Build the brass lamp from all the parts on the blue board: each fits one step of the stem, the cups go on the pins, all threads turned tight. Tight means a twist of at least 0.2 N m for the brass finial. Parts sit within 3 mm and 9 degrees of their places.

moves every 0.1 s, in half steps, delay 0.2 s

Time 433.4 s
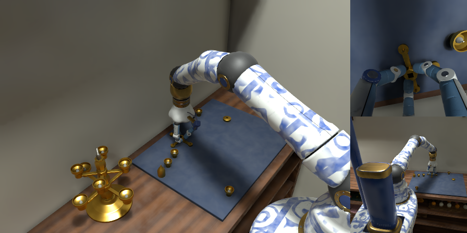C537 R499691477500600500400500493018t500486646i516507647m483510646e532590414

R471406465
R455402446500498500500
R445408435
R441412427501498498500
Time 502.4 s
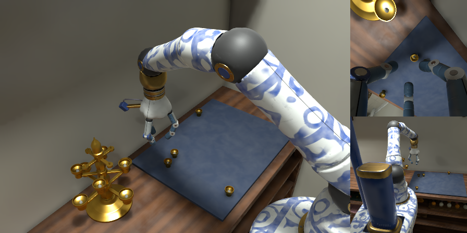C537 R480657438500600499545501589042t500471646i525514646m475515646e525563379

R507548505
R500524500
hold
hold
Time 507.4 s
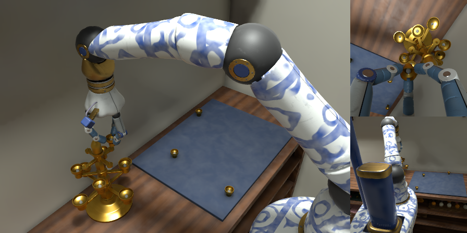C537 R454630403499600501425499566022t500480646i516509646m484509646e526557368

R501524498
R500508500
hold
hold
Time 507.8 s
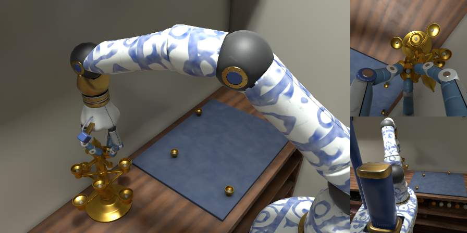C537 R451637401499600501423499564022t500480646i516509646m484509646e524559367

hold
R501504498
R501508498
R500510500
R500510500
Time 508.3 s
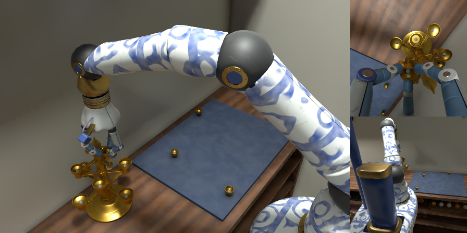C537 R451638401499600500424499564022t500480646i516509646m484509646e524559367

R500510500
R498510499
R500510500
R500510500
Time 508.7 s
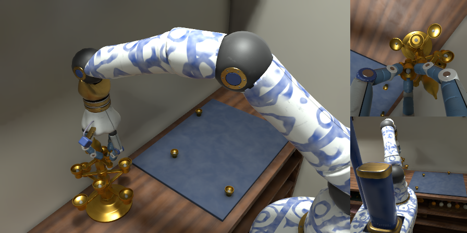C537 R451640401499600501424499564022t500480646i516509646m484509646e524559367

R500510500
R500510500
R500510500
R502508501
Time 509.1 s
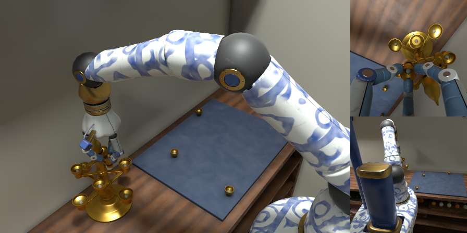C537 R451642401499600500424499564022t500480646i516509646m484509646e523560367

hold
R500502500
R500502500
R500500500
hold
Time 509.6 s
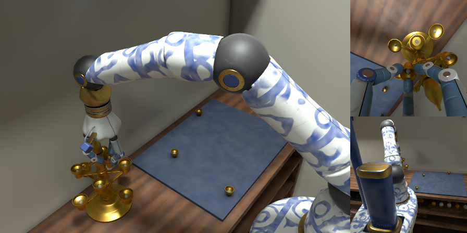C537 R451644401499600501424499564023t500480646i517510646m483509646e523560367

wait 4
Rt500509496i489493494
Rt500504498i495497497m506496497
Rt500499500i500500501m500500501
Ri501501500m499501500
Rt500499500i501501500m498501500
Rt500498500i501501499m498501499
Rt500497500i502501500
hold
Rt500499500i502501500m497502500
Ri502501500
hold
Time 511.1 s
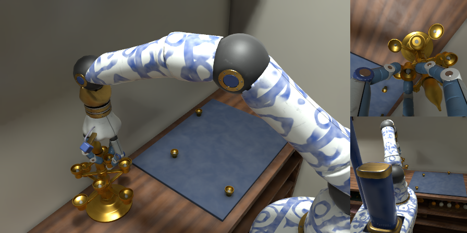C537 R451644401499600500424499564029t500476646i519511646m481510646e523560367

Rt500499501
hold
Rt500498500i502501500m499501500
R501484498t500496500i504502501m497503501
R501462498
R505442506
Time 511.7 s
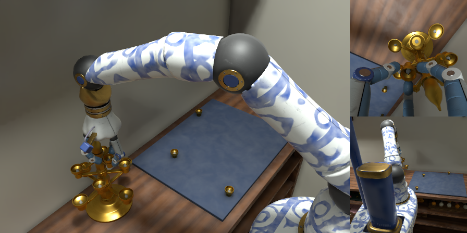C537 R451644401499600500424499564034t500475647i521512646m478512646e523560367

R513432519i501501500
R527450538498492499500m499500500
R543490557498478499500
R556530573501462498500
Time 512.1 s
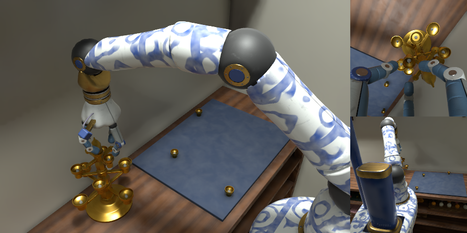C537 R452633402499600501424499564041t500471647i525514647m476515647e526558368

R564554584501446498500
R564566586501436498500
R566570587501430498500
R567572586501426498500
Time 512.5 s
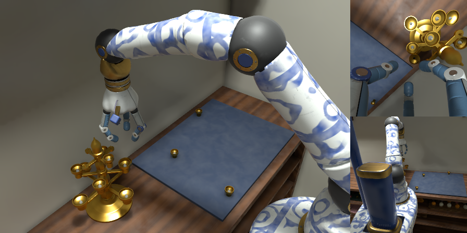C537 R463637417499600500409499542042t500471647i525515647m475514647e531555375

R567570586498424499500
R566570588500426500500
R566572588500430500500
R561572577501438498500
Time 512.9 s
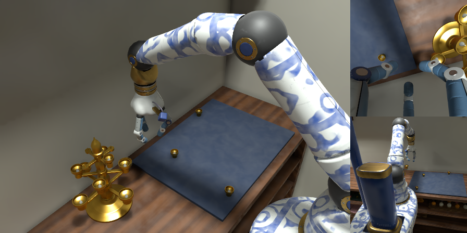C537 R477652435500600499400500490042t500471647i525515647m475514647e535558387

R552576566501450498500
R536568547502468501500
R519554525502486501500
R507532507
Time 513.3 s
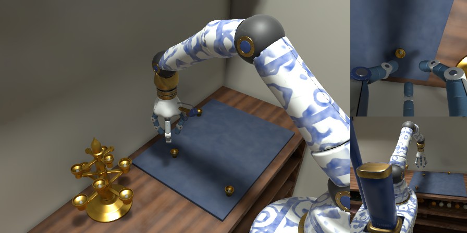C537 R490668452501600499415500448042t500471647i525515647m475514647e538565401

hold
hold
R500498500
hold
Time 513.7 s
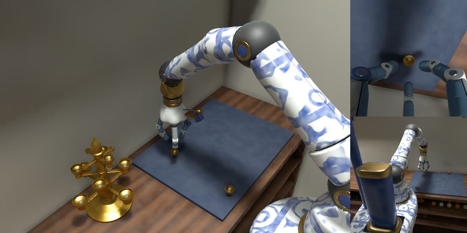C537 R492676455500600499418500442042t500471647i525515647m475514647e538569405

R500504500500496500500
R500520500500484500500
R499536502500476500500
R497548500500482500500
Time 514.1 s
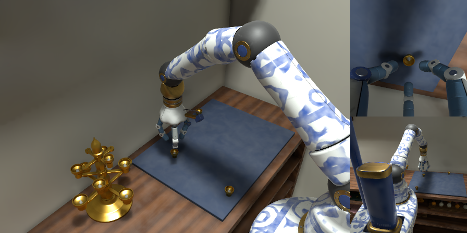C537 R492676455500600500420500441042t500471647i525515647m475514647e538569405

R500550500
R501544498
R500532500502500501500
R500516500
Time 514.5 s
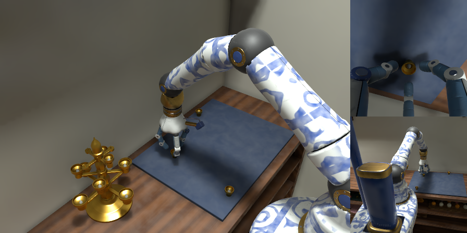C537 R492686455500600499426500433042t500471647i525515647m475514647e537574408

hold
hold
Rt500504500i497498500m504498500
Rt500505500i495497500m505497500
Rt500505500m505497500
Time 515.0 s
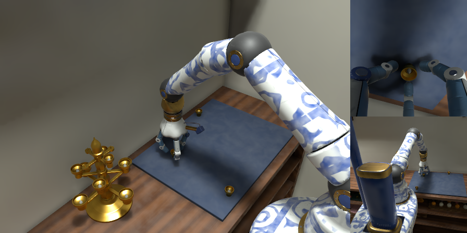C537 R492689455500600500426500433042t500471647i525515647m475514647e536576409

Rt500505500i495497500m505497500
Rt500505500i495497500m505497500
Rt500505500i495497500m505497500
Rt500505500i495497500m506497500
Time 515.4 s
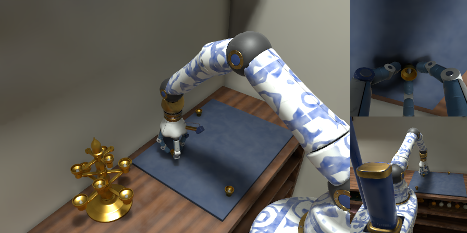C537 R492689455500600500426500433030t500477647i520512647m480511647e536576409

Rt500502499i496498498m504498498
Rt500506497i491495495m509495495
Rt500510495i486492492m514492492
Rt500508496i490494494m510494494
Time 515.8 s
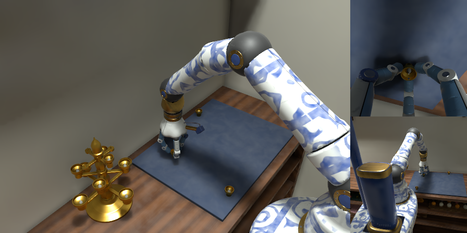C537 R492689455500600500426500433024t500480647i517510647m483510648e536576409

Ri490494495
Rm510495495
Ri491494496
hold
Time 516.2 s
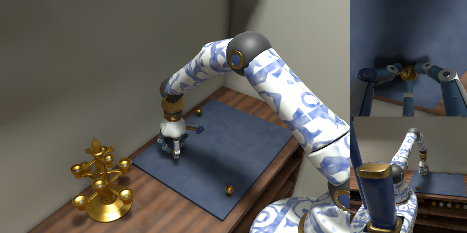C537 R492689455500600500426500433022t500481646i517510646m484509646e536576409

R500494500
R500474500
R496450495
R481426482500496500500e500462468
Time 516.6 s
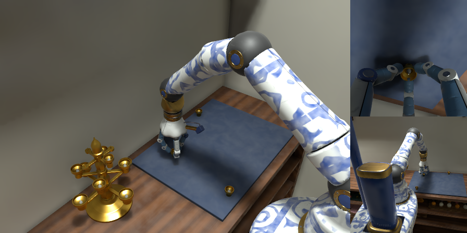C537 R492688455500600500426500433022t500481646i517510647m484509646e536576409

R462410466500492500500
R444406451501488498500t500508497i489494495m510494495
R435412440501486498500t500509496i488493494m511493494
R428416435500482500500t500510496i486493493m513492494
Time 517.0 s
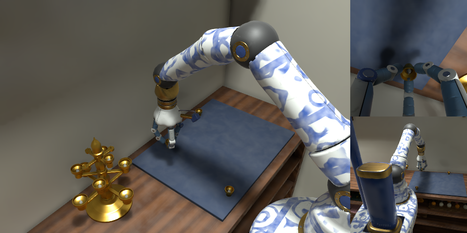C537 R486672450499600501429500430022t500481646i517510647m484509646e537568403

R427418434498480499500t500511495i486492492m513492493
R427420434498480499500
R425420433500482500500i487492493
R425422433500482500500
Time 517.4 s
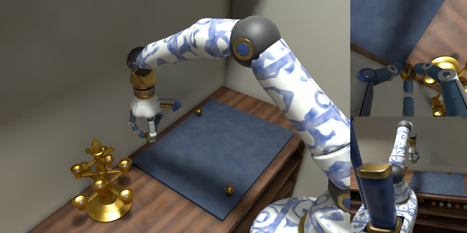C537 R471654436500600501439501421022t500481646i516510646m484509646e534563394

R427426434500484500500
R434442441501488498500
R445464449500492500500
R464496468500494500500
